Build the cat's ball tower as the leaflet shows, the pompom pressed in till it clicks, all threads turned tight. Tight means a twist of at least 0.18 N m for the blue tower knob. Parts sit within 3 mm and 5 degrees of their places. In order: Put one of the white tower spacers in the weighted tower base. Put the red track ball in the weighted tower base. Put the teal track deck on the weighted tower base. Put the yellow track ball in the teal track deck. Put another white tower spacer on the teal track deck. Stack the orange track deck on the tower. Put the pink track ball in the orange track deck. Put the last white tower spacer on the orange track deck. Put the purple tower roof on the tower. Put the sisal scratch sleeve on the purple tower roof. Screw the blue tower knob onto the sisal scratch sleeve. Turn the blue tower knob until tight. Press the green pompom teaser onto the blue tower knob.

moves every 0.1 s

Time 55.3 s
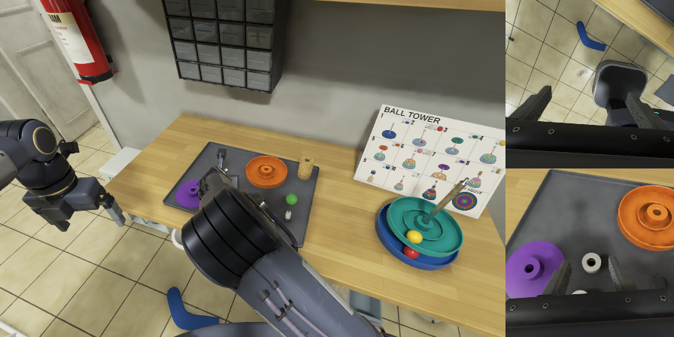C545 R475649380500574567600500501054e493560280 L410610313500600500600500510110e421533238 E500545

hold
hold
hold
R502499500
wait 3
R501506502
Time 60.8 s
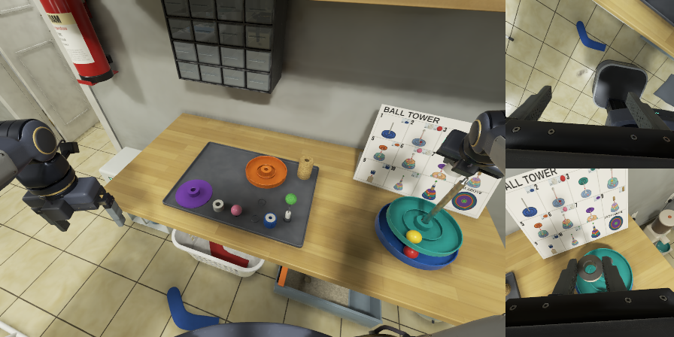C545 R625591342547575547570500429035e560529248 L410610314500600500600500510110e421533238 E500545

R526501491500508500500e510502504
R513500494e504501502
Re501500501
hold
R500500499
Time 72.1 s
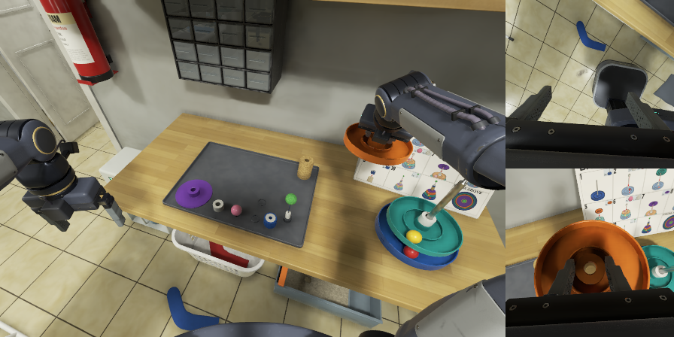C545 R588590367536577553583500444043e562530261 L410610314500600500600500510110e421533238 E500545

R549492469502514498500
R547496470501512498500
R548499470501512499500
R548501470501510499500
R548502470501508499500
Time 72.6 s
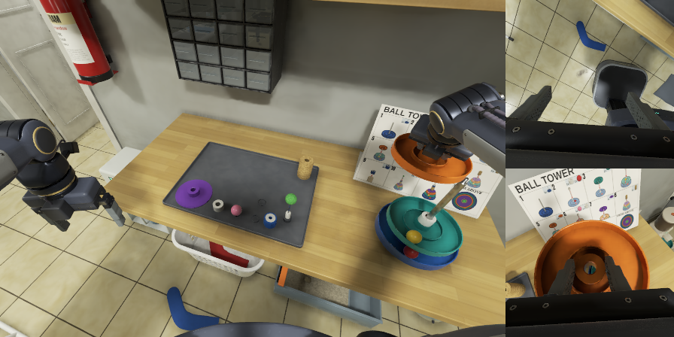C545 R614589352548575546569500428043e576533249 L410610314500600500600500510110e421533238 E500545

R546503471501506499500
R544503472
R533502479500502500500e522512482
R523502485500502500500
R510500493
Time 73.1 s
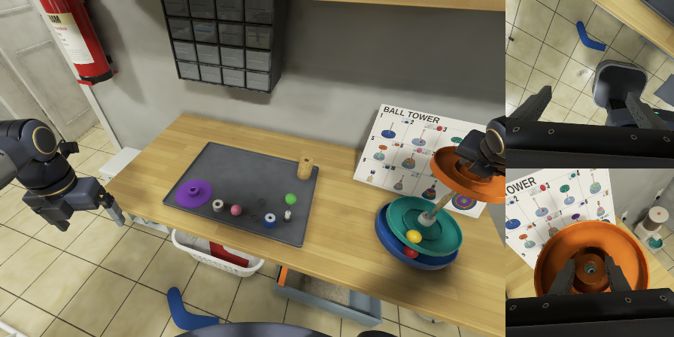C545 R632591340551574543565500424043e589539238 L410610314500600500600500510110e420533238 E500545

R503499497
hold
hold
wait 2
R498499500
hold
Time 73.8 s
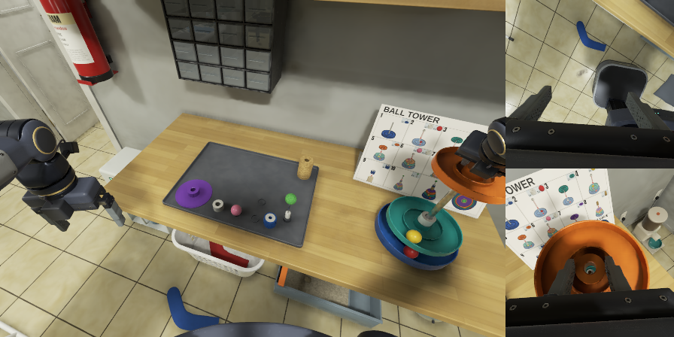C545 R632591340551574543565500424043e589539238 L410610314500600500600500510110e420533238 E500545

R498499499
hold
hold
R500505499
R499512500
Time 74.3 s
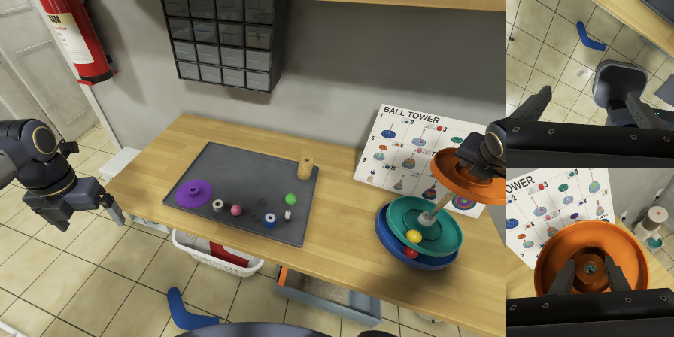C545 R632593340551574543565500424043e589539238 L410610314500600500600500510110e420533238 E500545

R499517500
R499520499
R499525499
R499531500
R499538500
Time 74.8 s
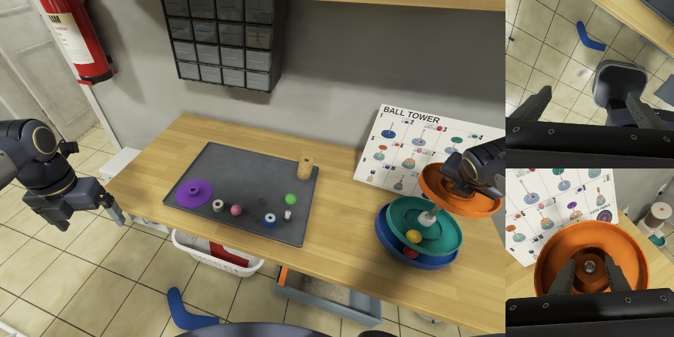C545 R631608341551574544565500424043e580534245 L410610314500600500600500510110e420533238 E500545

R499542499
R500545499
R500545499
R500539499
R499531499
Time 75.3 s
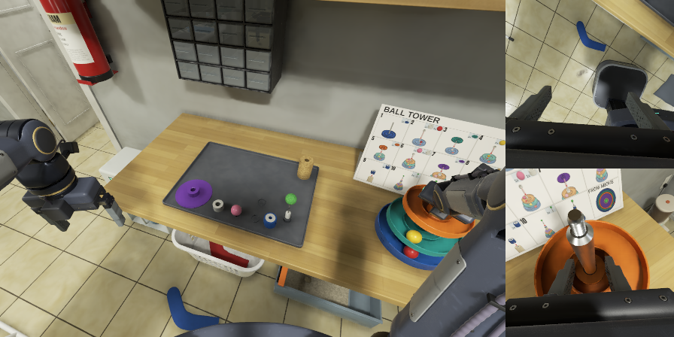C545 R632631341551574543565500424043e564533271 L410610314500600500600500510110e420533238 E500545

R499521499
R499513499500500500515
R499506498
hold
R500500499
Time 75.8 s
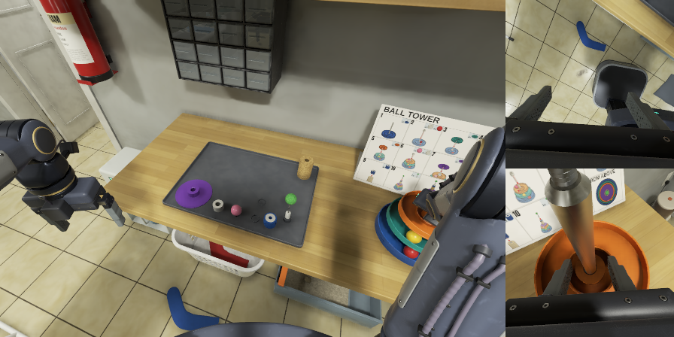C545 R632636341551574543565500424058e562536279 L410610314500600500600500510110e421533238 E500545

hold
hold
R500499499
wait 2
R495492495
R489485491
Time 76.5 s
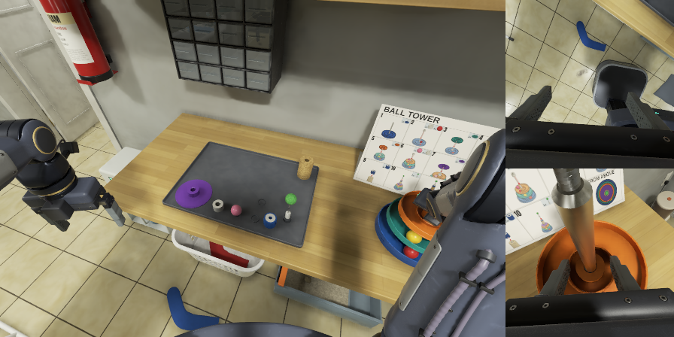C545 R630634339551574543565500424058e561535277 L410610314500600500600500510110e420533238 E500545

R478481489500498500500
R470480489499497500496
R461485494498495501500
R452495500497492501500
R447501504497491501500
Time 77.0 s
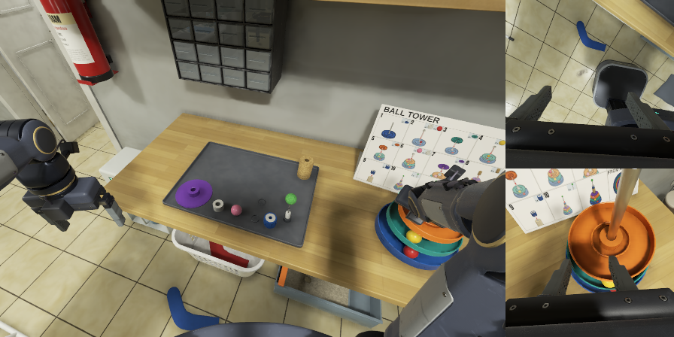C545 R610628337546576546572499431054e553530263 L410610314500600500600500510110e421533238 E500545

R446502506497491502500
R446502506497490502500e490498487
R447502505497490501500e492498488
R445502505497490501500e491499491
R446502505497490502500e491500493
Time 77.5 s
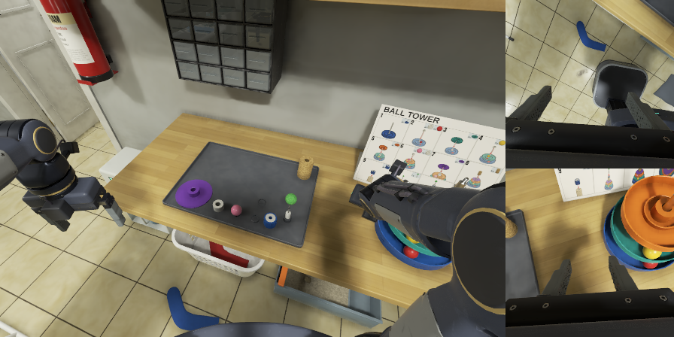C545 R580629341535580549583497445054e545529257 L410610314500600500600500510110e421533238 E500545

R446502506497490502500
R446502506497490502500
R445502506497490502500
R446502505496490502500
R447502505496490502500
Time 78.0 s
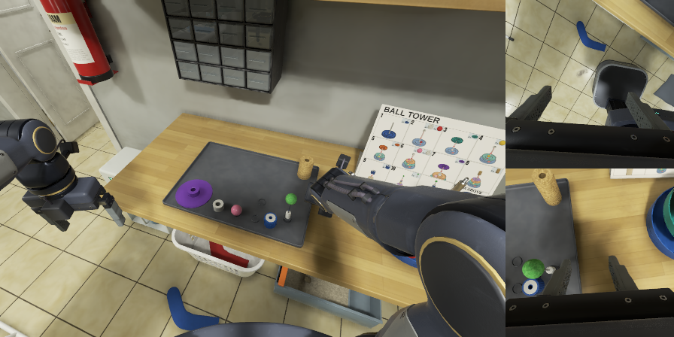C545 R549630344524584549592496462054e539529257 L410610314500600500600500510110e421533238 E500545

R448502505497490502500
R447502505497490502500
R446501505497490502500
R446501505497490502500
R446502504497490502500
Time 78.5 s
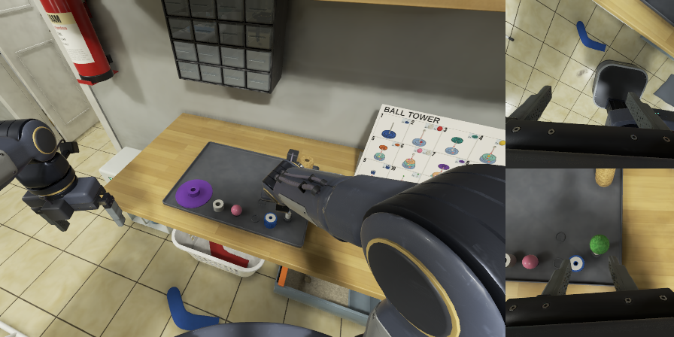C545 R520632348512587547598497480054e532531261 L410610314500600500600500510110e421533238 E500545

R447502504497490502500
R447502505497490502500
R449506506497490502500
R452512507497490502500
R460522510498492502500
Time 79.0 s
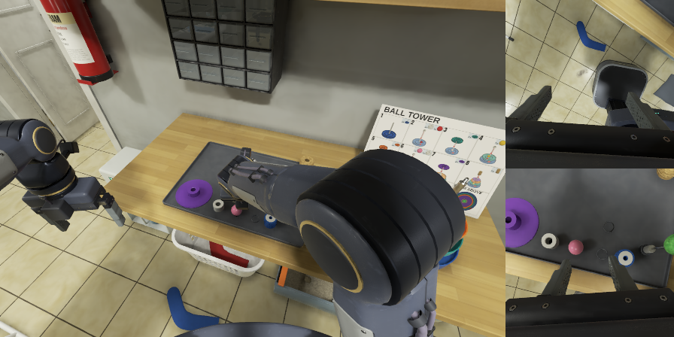C545 R491636352502590543600499498054e522536270 L410610314500600500600500510110e421533238 E500545

R471534513499495502500
R484536512499497501500
R495528508
R501515504
R502506500
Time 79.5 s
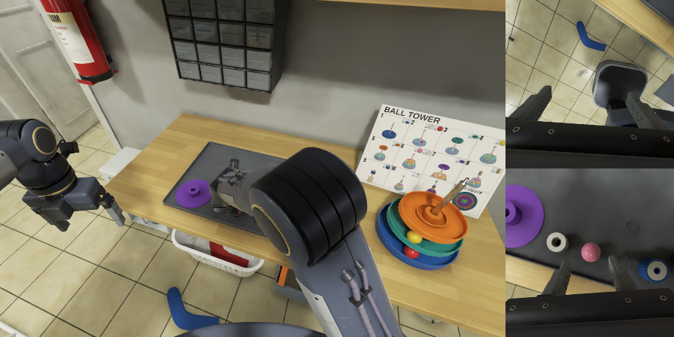C545 R485651356500591542600500502054e513544280 L410610314500600500600500510110e421533238 E500545

hold
hold
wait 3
R503499499
hold
hold
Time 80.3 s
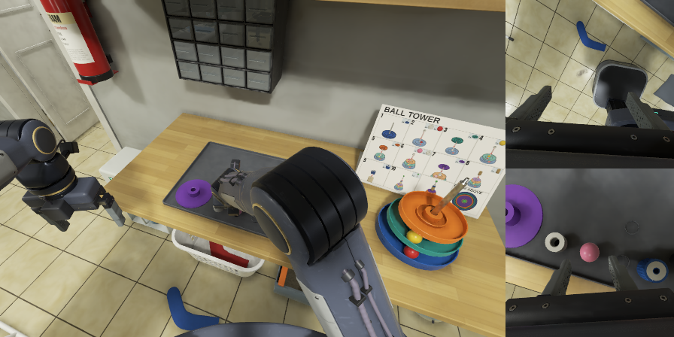C545 R486651356499591542600500502054e513544280 L410610314500600500600500510110e421533238 E500545

hold
R500506503
R500514508
R501522511
R501526511
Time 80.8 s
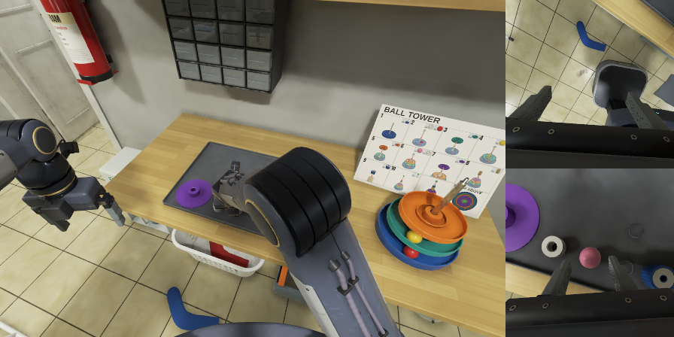C545 R485657360500591542600500502054e510548285 L410610314500600500600500510110e421533238 E500545

R501523508
R500516503501500501460
R500508500501500501460
R501503499500500500460
hold
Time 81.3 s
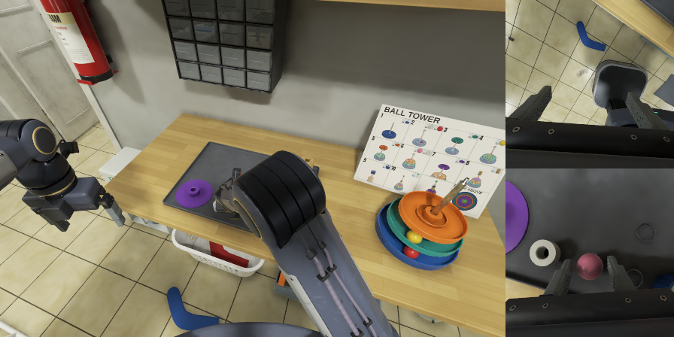C545 R485665362499591542600500502043e507553289 L410610313500600500600500510110e421533238 E500545

R501500499500500500460
R501499499500500500490
R501499499500500500490
R501499500500500500490
hold
hold
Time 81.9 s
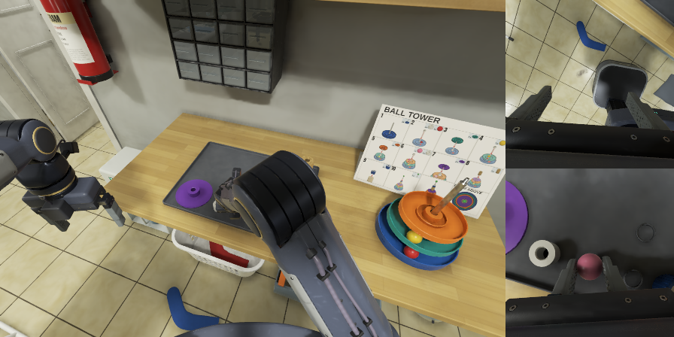C545 R485665362499591542600500502036e507553289 L410610314500600500600500510110e421533238 E500545

hold
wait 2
R500490499
R501478499
R502463498
R503453498
